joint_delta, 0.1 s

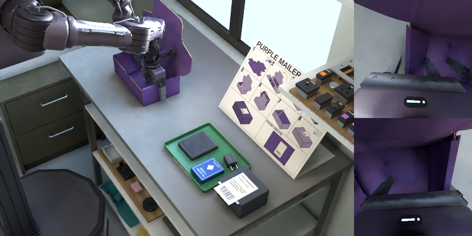R joints 70 10 -107 57 -62 -10 141, 526 -74 17, 5 -3 -100, -4 -100 3, 110. L joints 64 24 -92 72 -62 -25 129, 536 107 45, 17 -1 -99, -4 -100 0, 62. Torso joints 804. Base. Camera -205 -1352 1282, 39 60 -69, 84 -54 1

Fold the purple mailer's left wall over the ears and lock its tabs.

R494480490476494493503500 L483531482539571454483492 B500500500
